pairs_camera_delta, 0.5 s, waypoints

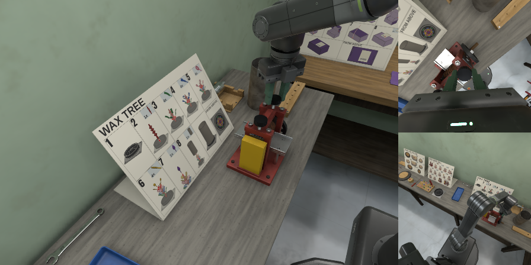R 217 -99 701, 5 72 69, 95 -25 20, 33. Camera 626, -5 -72 -69

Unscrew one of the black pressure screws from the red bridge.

position x=+1 y=+0 z=+0 rotation rx=-0.1 ry=-0.2 rz=-0.2 grip=+11
